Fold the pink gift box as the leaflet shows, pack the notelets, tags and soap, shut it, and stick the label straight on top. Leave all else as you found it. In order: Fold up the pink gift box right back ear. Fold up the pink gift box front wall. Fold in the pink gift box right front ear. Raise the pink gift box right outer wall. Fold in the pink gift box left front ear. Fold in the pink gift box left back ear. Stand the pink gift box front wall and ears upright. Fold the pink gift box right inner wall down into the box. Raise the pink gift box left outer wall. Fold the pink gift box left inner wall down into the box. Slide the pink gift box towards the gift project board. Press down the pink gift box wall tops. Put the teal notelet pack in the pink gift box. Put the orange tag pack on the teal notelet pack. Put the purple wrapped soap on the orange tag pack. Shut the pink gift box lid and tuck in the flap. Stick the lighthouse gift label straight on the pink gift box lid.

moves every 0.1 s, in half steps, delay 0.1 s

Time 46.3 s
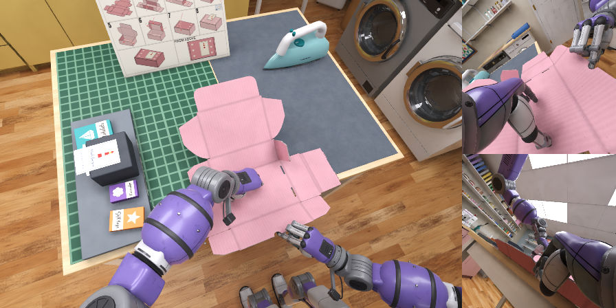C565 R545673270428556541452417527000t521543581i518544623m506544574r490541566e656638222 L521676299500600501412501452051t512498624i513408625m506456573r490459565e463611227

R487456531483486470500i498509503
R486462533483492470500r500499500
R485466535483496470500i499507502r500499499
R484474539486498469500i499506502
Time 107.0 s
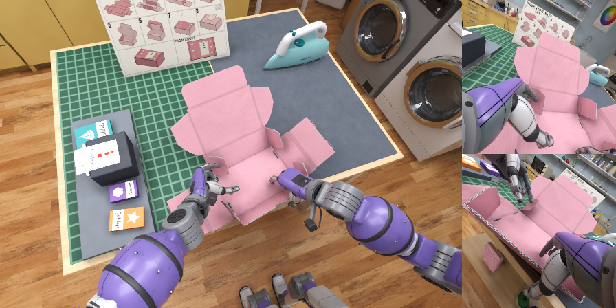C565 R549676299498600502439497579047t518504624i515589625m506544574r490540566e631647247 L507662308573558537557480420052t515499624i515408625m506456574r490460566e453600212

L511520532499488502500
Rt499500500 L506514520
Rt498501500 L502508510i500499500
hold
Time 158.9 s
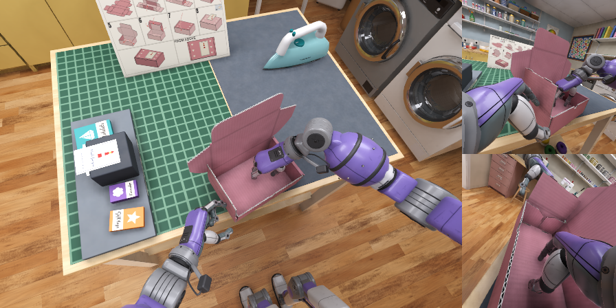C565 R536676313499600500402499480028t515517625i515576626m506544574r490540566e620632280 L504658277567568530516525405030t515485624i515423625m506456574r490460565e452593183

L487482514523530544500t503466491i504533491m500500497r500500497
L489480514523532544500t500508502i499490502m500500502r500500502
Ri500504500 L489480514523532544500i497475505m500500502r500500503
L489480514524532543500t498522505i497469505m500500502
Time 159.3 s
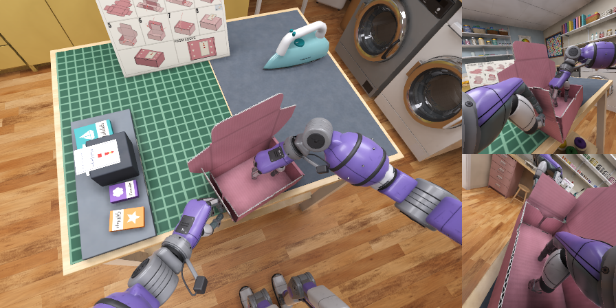C565 R536676313499600500402499479028t515517625i515576626m506544574r490540566e620632280 L501655280548582530484541410016t516475624i516431625m506456574r490460565e449587187

L490480515527532542500i499481501m500500501
Rt500497500 L489480513527532542500i500489500
Ri500504500 L492482512523530540500i500495500
L507484517510524529500i500499500
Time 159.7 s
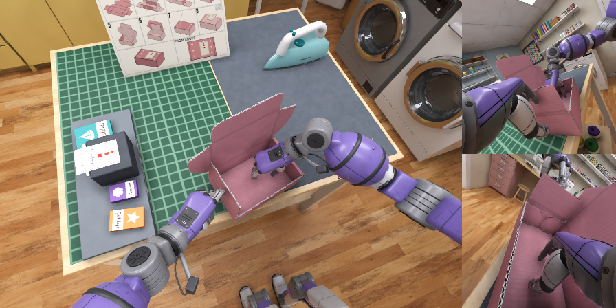C565 R536676313499600500402499479028t515517624i515577626m506544574r490540566e620632280 L498651283530588536452547426034t515483625i515413626m506456574r490460566e448583189

L523490522496518518500i500502500
L528492525488516512500i500504500e494482555
L524496523483516512500i500505500e495476560
Ri500503500 L521500521481516515500i501504500e497472565
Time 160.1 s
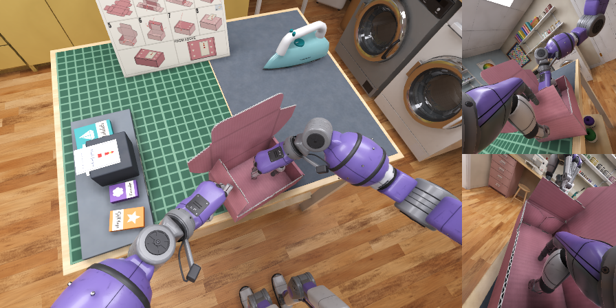C565 R536676313499600500402500480028t515517624i515577625m506544574r490540566e620632280 L503649287524593528439537430031t515483625i514419626m506456574r490460566e447579199

L519502520482516518500i501503500e501472567
L519508520482516518500i501502500e504472571
L517510519483514516500
L516514517484512515500
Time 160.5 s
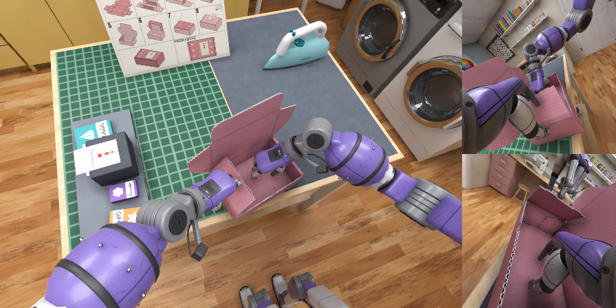C565 R536676313500600500402500480029t515517624i515577625m506544574r490540566e620632280 L506650290516598516429522434029t515483625i515423625m506456574r490460566e447574210

L515516514488508512500
L514518513489508513500
L512518512491508514500
L511520510491506514500
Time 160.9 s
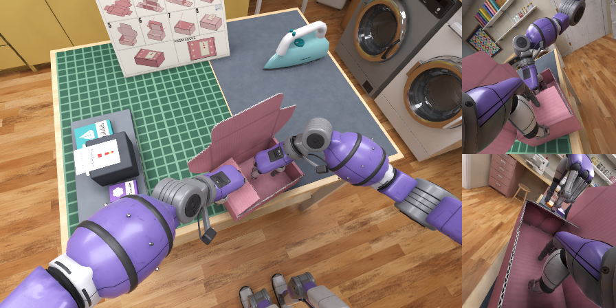C565 R536676313500600500402500480029t515517624i515577625m506544574r490540566e620632280 L509653292507600506423510437028t515483625i515424625m506456574r490460566e449571222

L509522509489506513500
L505516507491506509500i500498500e509504527
hold
L499504502
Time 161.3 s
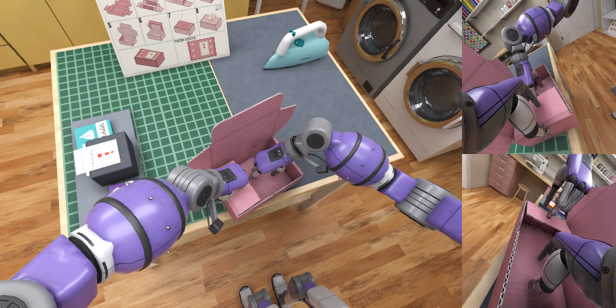C565 R536676313500600500402500480029t515517624i515577625m506544574r490540566e620632280 L510657293500600500420500440028t515483625i515424625m506456574r490460566e452570230

hold
Li500498500
hold
Ri500503501 L499512502500502500500t500494499i500505500
L500530504500508500500i500510500
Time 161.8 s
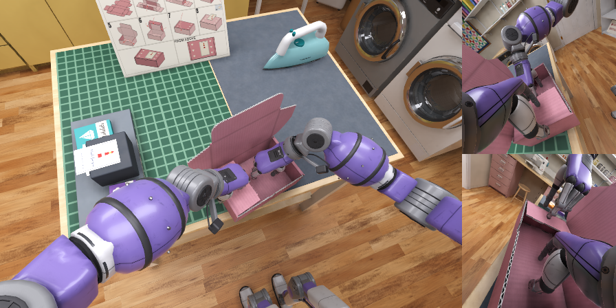C565 R536676313500600501402500480029t515517624i515577625m506544574r490540566e620632280 L510657293500600500420500441027t515482625i515424625m506456574r490460566e452570230

L498540504500510500500t500495500
L495536502t500501500i500505500
L494530499499502502500i500501500
L495526497497500505500t501487498i501512497m500500498r500500498
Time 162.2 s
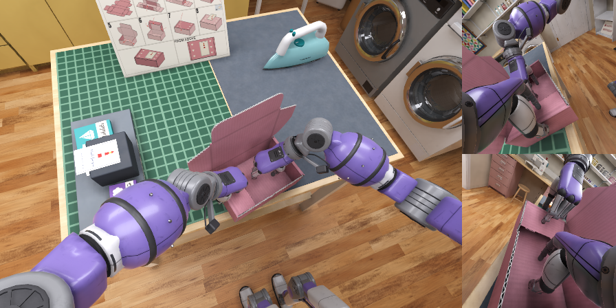C565 R536676313499600500402499480029t515517624i515577626m506544574r490540566e620632280 L510664293500600500417500444022t515481624i515431625m506456574r490460566e453575232

L495524497496500509500t501489498i501510497m500500497r500500497
L494522499492500512500t501495499i501505499m500500497
L497518501491500514500m500500498e511498523
L498514499491500514500t500495499i501505499m500500498r500499499e511502519
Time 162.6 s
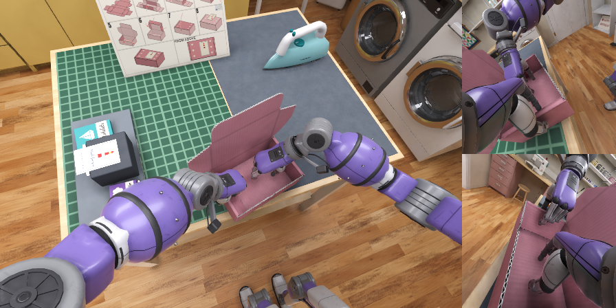C565 R536676313499600500402499480029t515517624i515577626m506544574r490540566e620632280 L508667293494600497417493444014t516475623i516436624m506456571r490460563e454574235

L498510499493500510500t500494499i500506499r500499499
Ri500503500 Lt500493499i500506499r500499499
Lt500492499i500507499m500500499r500500499
Lt501491498i501507498m500500499r500500499
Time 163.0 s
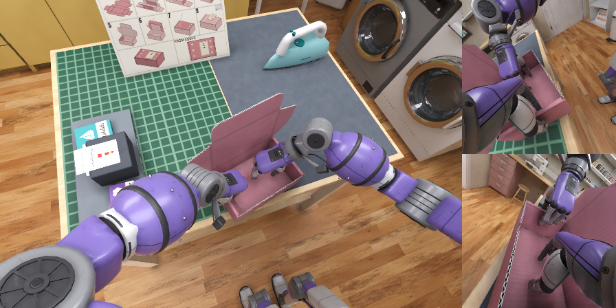C565 R537676313499600500402499480029t515517624i515577625m506544574r490540566e620632279 L508669292488599493418486445010t515472623i516439624m507456570r490459562e456574237

Lt501489498i502509498m500500498r500500498
Lt501488497i502510497
Rt499497501 Lt501487497i502511497e497508496
Lt501485496i501513496
L496502498t501484496e496512489
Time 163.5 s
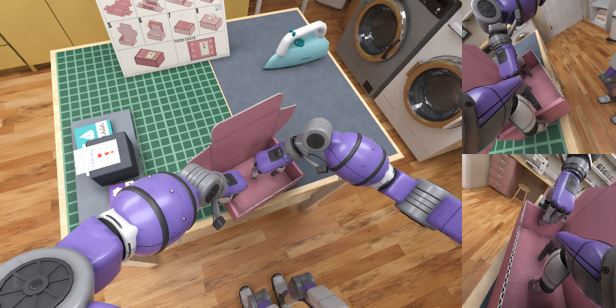C565 R537676313500600500402500480029t515517625i515577625m506544574r490540566e620632280 L508669292488599493418486445009t515472623i516440624m507456568r490459560e456575237

Lt501482495i502515495r500500499e496510489
Lt502482495i503517494m500500499
L496502498503500493500t502481494i503519493
L495500497511500481500
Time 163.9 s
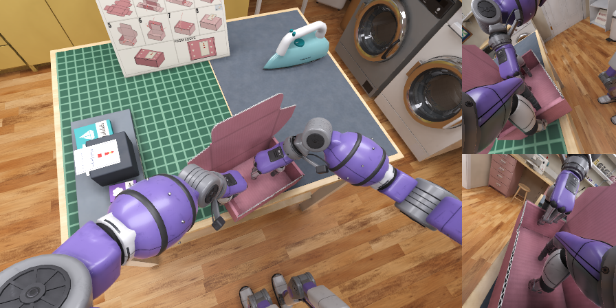C565 R537676313500600501402500480028t515517625i515577625m506544574r490540566e620632280 L508668292489599493417487445008t515471624i516439624m507456567r490459559e455576236

Rt500496500 L493498497516500472500t502479493i503520492m500499499r500499499
L491498496519500469500t503477492i504522491
Ri500502500 L493496497519500469500t503477492i504523490
L495496497520498468500t503477492i505525490m500500499r500500499
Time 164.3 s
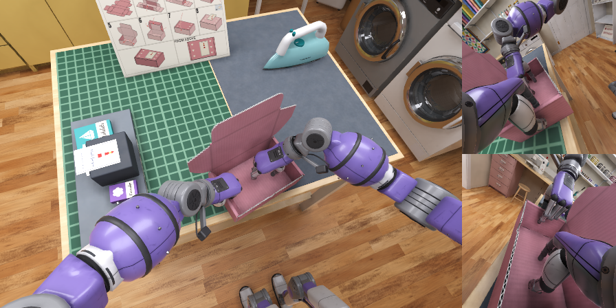C565 R536676313500600500402500480029t515517625i515577625m506544574r490540566e620632280 L507668292510599506417512445005t515468623i517440625m507456566r490458558e451585222

L495496497521498466500t503476491i504526488
L495496497521500466500t503474490i502527487m500500499
Rt500497500 L493496501519500469500t504473489m500500499
L494496499518500471500t505472489i506528486r500499499
